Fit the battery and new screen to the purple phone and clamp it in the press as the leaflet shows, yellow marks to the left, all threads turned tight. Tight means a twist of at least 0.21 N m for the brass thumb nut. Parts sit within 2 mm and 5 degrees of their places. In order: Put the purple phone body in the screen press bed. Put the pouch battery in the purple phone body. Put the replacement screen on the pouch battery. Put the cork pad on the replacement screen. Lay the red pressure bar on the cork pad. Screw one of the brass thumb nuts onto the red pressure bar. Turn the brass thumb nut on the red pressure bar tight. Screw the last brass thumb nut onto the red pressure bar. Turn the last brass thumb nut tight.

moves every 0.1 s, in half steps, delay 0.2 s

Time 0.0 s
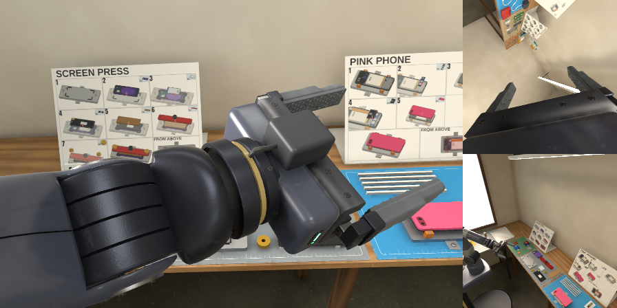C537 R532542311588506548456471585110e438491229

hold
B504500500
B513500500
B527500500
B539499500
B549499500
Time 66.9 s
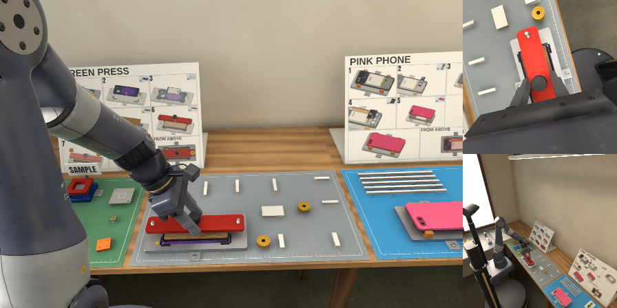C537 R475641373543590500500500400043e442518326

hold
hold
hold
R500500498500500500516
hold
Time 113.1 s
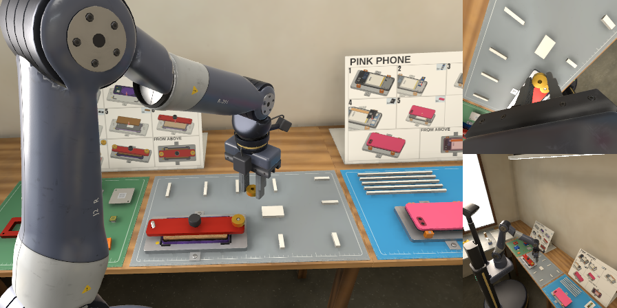C537 R504628384501600501581500441029e459522329

R410500481500462502500
R408498481500462502500
R408498481500462500500
R408498481500462500500
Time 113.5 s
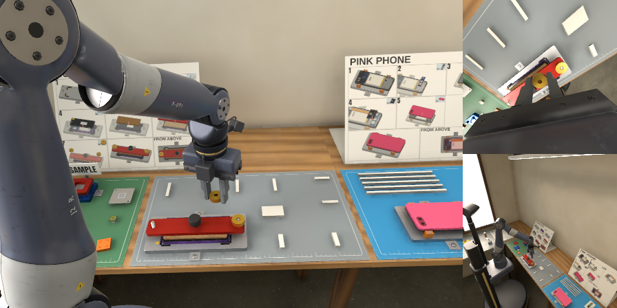C537 R483628380500600500595500468029e449518322

R409498483500462502500
R411502483500462502500
R425516485498466502500
R440528489498468502500
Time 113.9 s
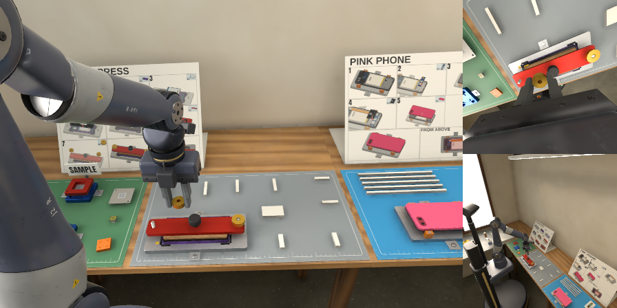C537 R466628376501600500600499492029e441516314

R465532495500476502500
R488528498500478500500
R498518498500454500500
R500506500500422502500
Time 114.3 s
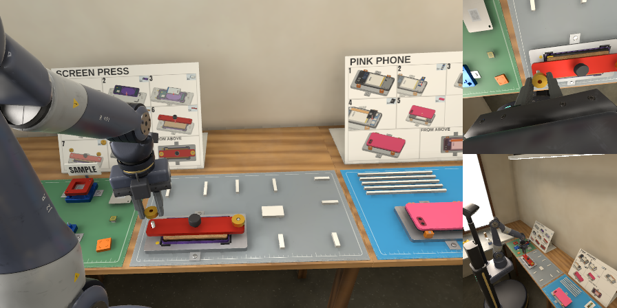C537 R450633373500600500598500519029e439516313

R502500500500408502500
R502498500500406500500
R500498500500404500500
R500498500500404500500
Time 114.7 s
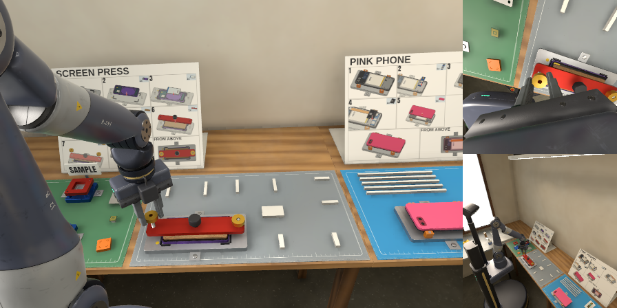C537 R450635373500600500582500557029e440516315

R500500500500406500500
R500500500500404500500
R500500500500402500500
R500498500500404500500
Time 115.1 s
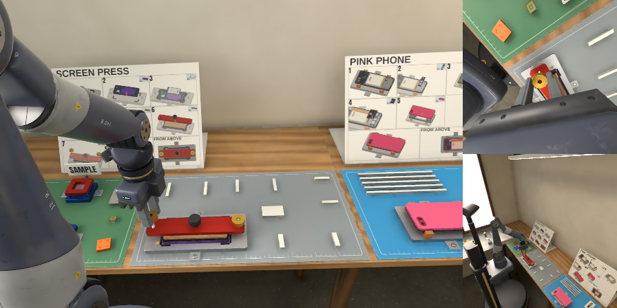C537 R450635373500600500516500599029e440516315

R502498500498404500500
R502500500498404500500
R500500500500404502500
R500500500500412502500
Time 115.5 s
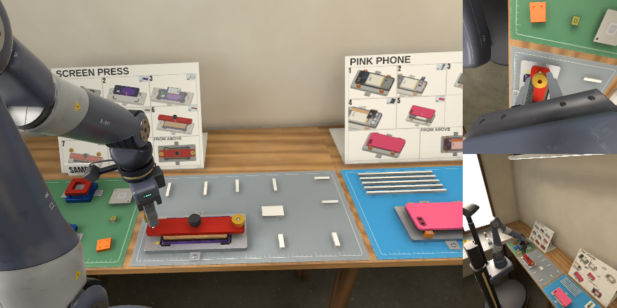C537 R450635373500600500446500584029e440516315

R500498500500444500500
R500498500500478500500
hold
hold
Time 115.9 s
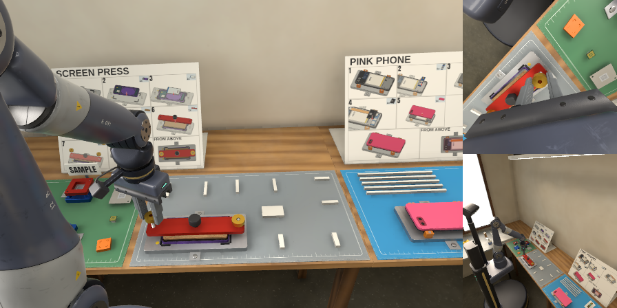C537 R450635373500600500409500541029e440516315

hold
hold
R502500500
R502502502
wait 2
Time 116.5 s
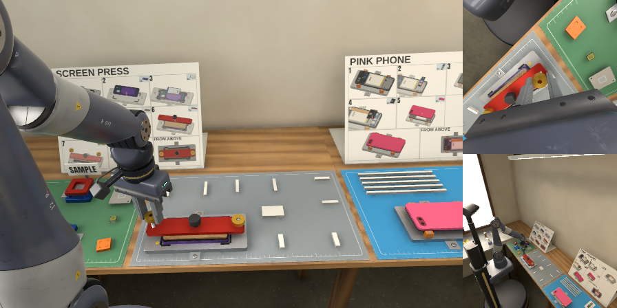C537 R450635373500600500407500538029e440516315

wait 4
R498500498
R496504499
R498510498
R500516498
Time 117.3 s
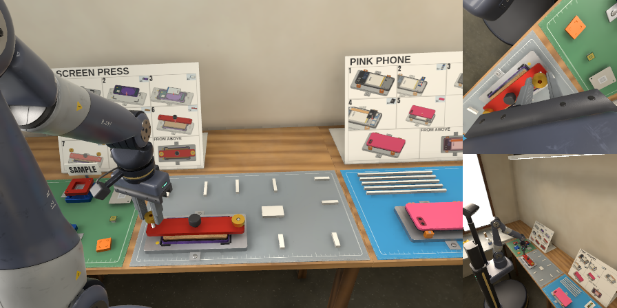C537 R450636373500600500407500538029e440516316

R500518500
R500516500
R500510498
hold
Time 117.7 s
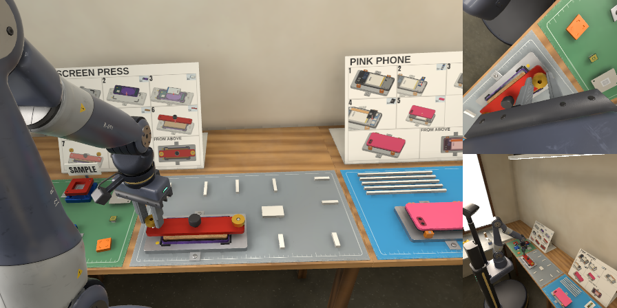C537 R449639374500600500407500538029e440517318

hold
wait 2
R498502498500546500500
R498504498500592500500
R498504498500610500500
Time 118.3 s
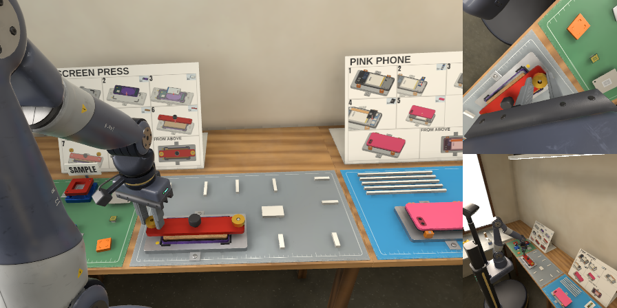C537 R450640374500600500409500542029e440517319

R498504500500614500500
R498504500500614500500
R498502500500612500500
R498502500500612500500
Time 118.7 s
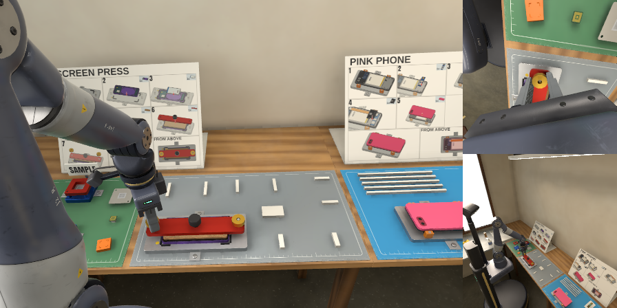C537 R450640373500600500468500595029e440517319

R498502500500614500500
R498502500500614500500
R498502500502614500500
R498502500502614500500
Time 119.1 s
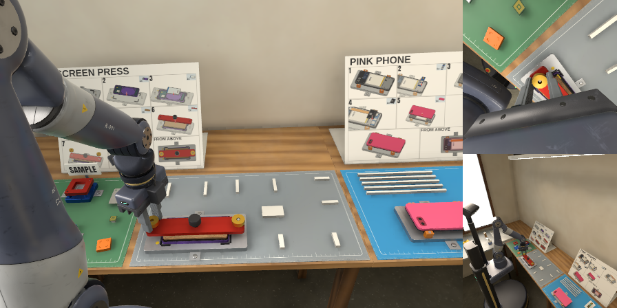C537 R450640373500600500539500592029e440517319

R498502500500612500500
R498502500500612500500
R498502500502612500500
R498502500502612500500
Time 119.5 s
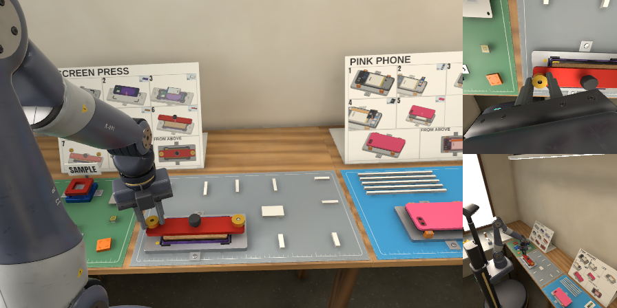C537 R450640373500600500597500522029e440517319

R498502500500614500500
R498502500500612500500
R498502500502612500500
R498502500502614500500
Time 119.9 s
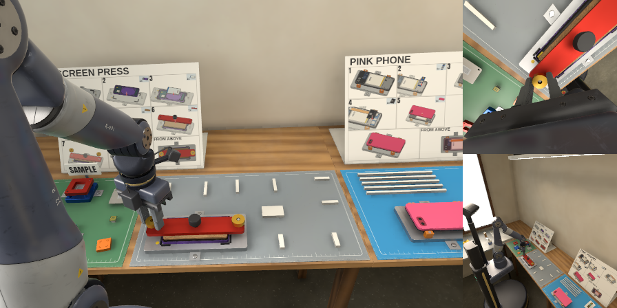C537 R450640373500600500582500443029e440517319

R498502500500610500500
R498502500500612500500
R498502500502614500500
R498502500502612500500
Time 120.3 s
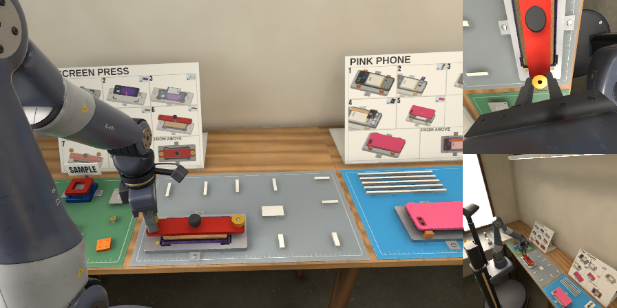C537 R450640373500600500513500401029e440517320

R498502500500612500500
R498502500500612500500
R498502500502614500500
R498502500502612500500
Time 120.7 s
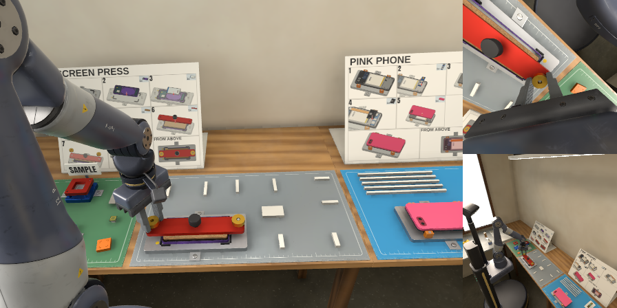C537 R450640373500600500435500424029e440517320

R498502498500604500500
R498502498500568500500
R498502498500526500500
hold
